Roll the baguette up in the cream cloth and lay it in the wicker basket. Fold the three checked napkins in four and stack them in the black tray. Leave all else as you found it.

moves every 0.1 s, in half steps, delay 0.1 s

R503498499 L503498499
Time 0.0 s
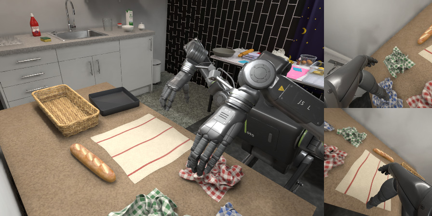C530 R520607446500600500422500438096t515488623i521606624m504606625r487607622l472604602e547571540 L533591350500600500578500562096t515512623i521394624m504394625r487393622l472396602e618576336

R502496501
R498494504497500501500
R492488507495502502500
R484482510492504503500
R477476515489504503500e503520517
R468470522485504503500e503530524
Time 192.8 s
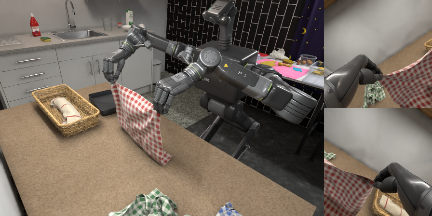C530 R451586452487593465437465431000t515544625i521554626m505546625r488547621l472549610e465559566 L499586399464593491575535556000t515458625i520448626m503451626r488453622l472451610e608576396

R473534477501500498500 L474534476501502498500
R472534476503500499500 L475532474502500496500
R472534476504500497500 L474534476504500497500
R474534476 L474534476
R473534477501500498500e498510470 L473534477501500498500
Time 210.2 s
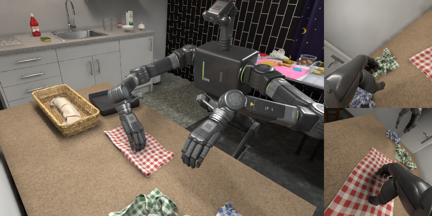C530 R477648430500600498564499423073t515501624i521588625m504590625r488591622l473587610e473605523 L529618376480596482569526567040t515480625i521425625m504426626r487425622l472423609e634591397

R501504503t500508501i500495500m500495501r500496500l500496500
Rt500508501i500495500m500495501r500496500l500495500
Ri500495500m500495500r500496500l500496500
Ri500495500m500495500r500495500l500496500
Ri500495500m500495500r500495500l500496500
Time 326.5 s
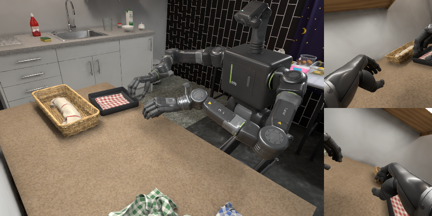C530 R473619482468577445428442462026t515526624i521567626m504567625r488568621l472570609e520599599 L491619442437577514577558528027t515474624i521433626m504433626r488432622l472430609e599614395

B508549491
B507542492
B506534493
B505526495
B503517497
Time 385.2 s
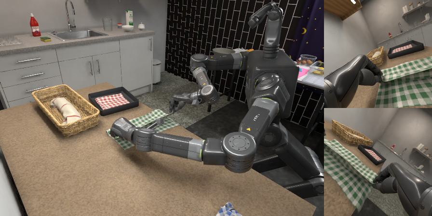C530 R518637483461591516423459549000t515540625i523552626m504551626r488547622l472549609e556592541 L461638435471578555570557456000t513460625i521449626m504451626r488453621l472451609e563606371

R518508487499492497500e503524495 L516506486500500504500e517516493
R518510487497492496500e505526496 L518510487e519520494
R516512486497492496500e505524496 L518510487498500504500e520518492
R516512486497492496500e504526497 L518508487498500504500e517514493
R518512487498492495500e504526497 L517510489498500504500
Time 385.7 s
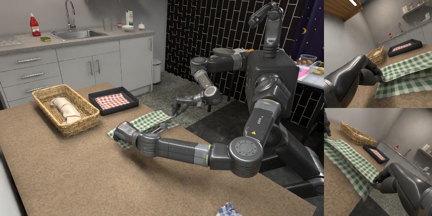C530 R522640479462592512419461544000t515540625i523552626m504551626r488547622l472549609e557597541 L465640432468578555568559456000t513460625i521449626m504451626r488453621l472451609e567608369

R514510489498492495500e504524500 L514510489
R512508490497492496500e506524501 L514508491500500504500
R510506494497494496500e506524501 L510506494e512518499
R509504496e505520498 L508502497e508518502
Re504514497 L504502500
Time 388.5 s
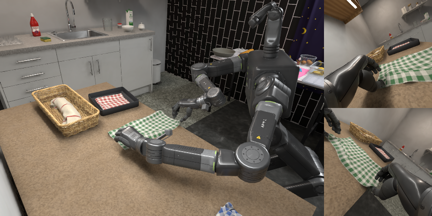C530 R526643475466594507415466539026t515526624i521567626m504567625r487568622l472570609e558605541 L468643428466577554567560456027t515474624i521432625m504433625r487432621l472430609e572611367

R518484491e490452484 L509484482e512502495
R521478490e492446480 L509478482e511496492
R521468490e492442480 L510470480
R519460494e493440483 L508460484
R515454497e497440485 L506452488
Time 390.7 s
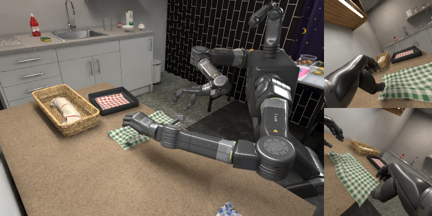C530 R526625478452588500416454530043t515518624i521576626m504576625r487577622l473579609e556582547 L478626430458573553567565463043t515482624i521424625m504424625r487423621l472421609e582599359

R472490533496478525500e509512565 L549486550506488510500
R472488533496478525500e513506563 L550486552506488510500
R474490534496480525500 L548486551506488510500
R473490535496480525500 L548488551507488508500
R471490535496480525500 L550490552507488508500
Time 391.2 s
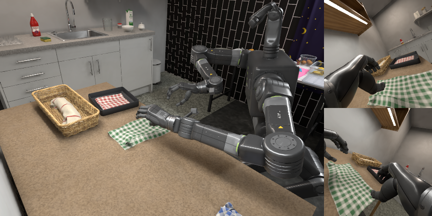C530 R518623485437576488423438517044t515518624i521576626m504576625r487577622l473579609e558585563 L489623442446567552564572474044t515483624i521424625m504424625r487423621l472421609e585594357

R472488533496480525500 L550488552507488508500
R476490530497480523500 L545488548504490509500
R479492528497482519500e520492544 L540490541505490507500
R481494524497486514500 L533492533504492506500
R486494518496490512500 L526492524503494504500
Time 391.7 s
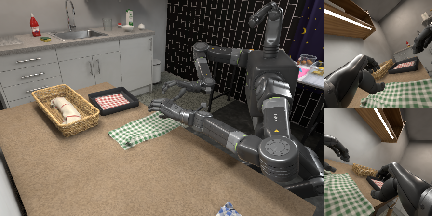C530 R511620492426562475434425506044t515518624i521576626m504576625r487577622l473579609e564584577 L500620453437560549561577484044t515483624i521424625m504424625r487423621l472421609e584600358

R493496510498494508500 L514494516
L507496508
R501498503
hold
hold
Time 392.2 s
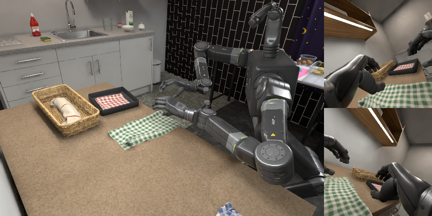C530 R509620494424558470439421504044t515518624i521576626m504576625r487577622l473579609e565584581 L503620456435559548561578487044t515483624i521424625m504424625r487423621l472421609e584604359

hold
B501496504
B502488512
B505479522
B507471530
B509464538
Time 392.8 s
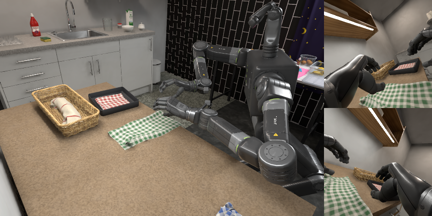C530 R509620494425558468438421502044t515518624i521576626m504576625r487577622l473579609e563584583 L504620456433558546561578489044t515483624i521424625m504424625r487423621l472421609e588604362

B510456546
B513450553
B515444560
B516439565
B517435569
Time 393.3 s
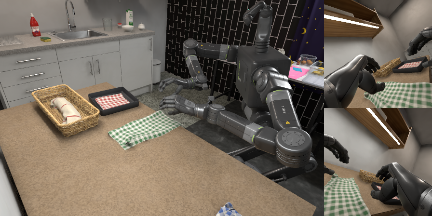C530 R508620496431558456439421492044t515518624i521576626m504576625r487577622l473579609e546584593 L510619458426558534562578499044t515483624i521424625m504424625r487423621l472421609e609604380

B518433571
B520430574
B520429575
B520429575
L498498504 B519432573
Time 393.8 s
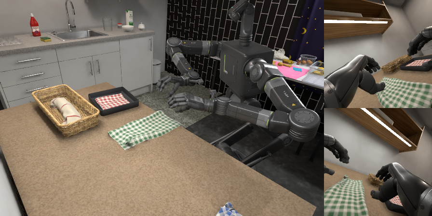C530 R507620499445558439443421476044t515518624i521576626m504576625r487577622l473579609e518584602 L519619463420558514560578516044t515483624i521424625m504424625r487423621l472421609e634604413

B518433571
R501498498 B517437568
B515441563
B514446558
B512451551
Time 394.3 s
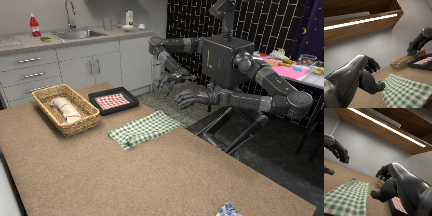C530 R504620501463558427451421463044t515518624i521576626m504576625r487577622l473579609e489584604 L525619469419559493554578530044t515483624i521424625m504424625r487423621l472421609e650603450

B511458544
B508465536
L502498501499500502500 B506475527
B504483519
B502491510
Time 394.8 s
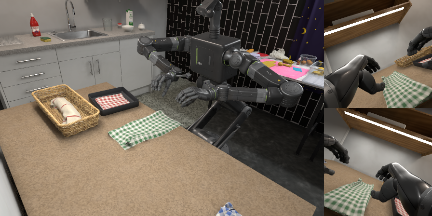C530 R502620502474558423457421456044t515518624i521576626m504576625r487577622l473579609e472584601 L527619474421558481549579538044t515483624i521424625m504424625r487423621l472421609e654604473

hold
hold
hold
hold
hold
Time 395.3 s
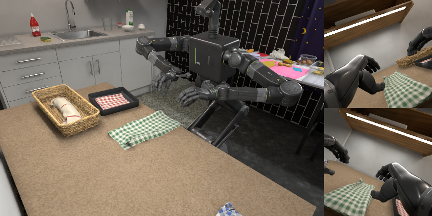C530 R503620502475558422458421455044t515518624i521576626m504576625r487577622l473579609e471584601 L529619474421558480548579539044t515483624i521424625m504424625r487423621l472421609e655604476

hold
hold
R501498503 L501498503
R504504505496500503500 L504504506496500503500
R507512508495500506500 L508512511495500506500
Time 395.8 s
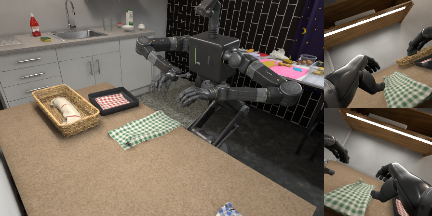C530 R503620502475558422458421455044t515518624i521576626m504576625r487577622l473579609e471584601 L528620474421558479548579538044t515483624i521424625m504424625r487423621l472421609e654604476

R512524511491500509500 L512524515493500510500
R515530514488500510500 L515530519491500513500
R518536514485500512500e512542481 L517536520488500514500
R518540514485500512500e515542480 L514538521487500516500
R514542512486500515500 L511542517487500516500
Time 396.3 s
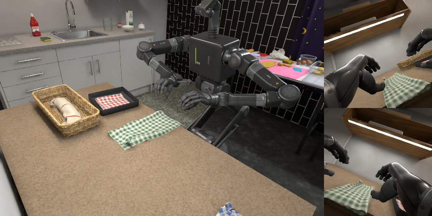C530 R506626504471548417465414463044t515518624i521576626m504576625r487577622l473579609e472591599 L531626478416548475540586532044t515483624i521424625m504424625r487423621l472421609e657610479

R511542510486500515500e513560493 L508544515487500516500
R506542505484500514500e513572502 L503544513487500516500
R504544505485500512500e515578510 L499544511486500518500
R501544503484500514500e518574514 L496544507486500518500
R499546502484500514500e522574514 L496550507485500517500
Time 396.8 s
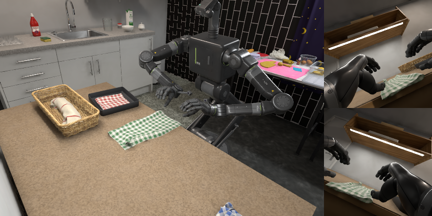C530 R508637505466533412476407474044t515518624i521576626m504576625r487577622l473579609e475606598 L532637480410533471527594522044t515483624i521424625m504424625r487423621l472421609e657624487

R500548500484500514500e525572513 L495550506485500517500
R500546500486500515500e527568514 L494546504486500518500
R498544499486500515500e529564513 L494542504487500516500
R496540498486500513500e530558511 L493538501488500514500
R494532495489500508500e525544508 L489532495
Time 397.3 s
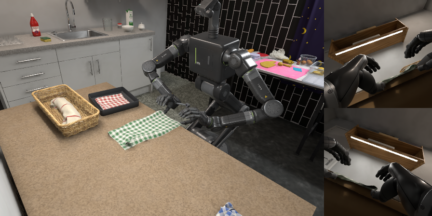C530 R507648505462517409488402487044t515518624i521576626m504576625r487577622l473579609e481623601 L531648481407516468513599511044t515483624i521424625m504424625r487423621l472421609e651635493

R490524493e517530506 L484522487
R488514492e511518505 L484512487
R489510495e508514506 L488506492
R493504496e504508505 L495502497
hold
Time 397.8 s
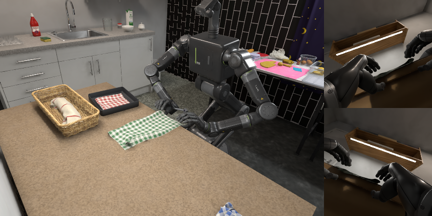C530 R505653502462513408490401490044t515518624i521576626m504576625r487577622l473579609e485631603 L528653478406513467511599509044t515483624i521424625m504424625r487423621l472421609e646640494

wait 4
L500498500
hold
hold
hold
R498496499 L498498499
R496496495 L496498498499502502500
R492494494 L494496495
R490492493 L492494494
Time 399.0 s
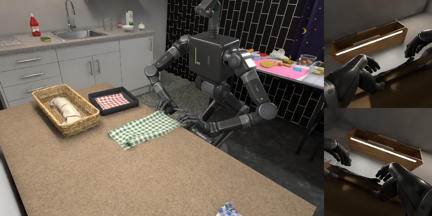C530 R504653502462513408490401490044t515518624i521576626m504576625r487577622l473579609e486631603 L527653477406513468511599509044t515483624i521424625m504424625r487423621l472421609e645640493

R492490494501500503500 L492492494
R496490498 L495492497498500499500
R499488502 L498490499
R499484502 L502486501
R499484502 L501486503
